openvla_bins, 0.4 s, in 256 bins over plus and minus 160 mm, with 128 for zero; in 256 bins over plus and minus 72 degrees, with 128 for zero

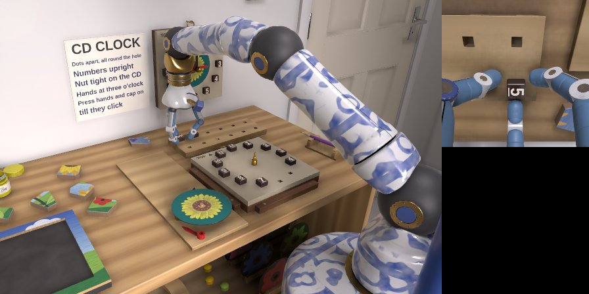R -110 -31 1046, -3 89 46, -99 2 -11, 35, tips 0 -25 146, 22 12 147, -22 13 146. Base. Camera 489, 3 -89 -46

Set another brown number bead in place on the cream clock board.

128 128 128 128 128 128 15 128 133 128 123 125 128 133 126 128 128 128 128
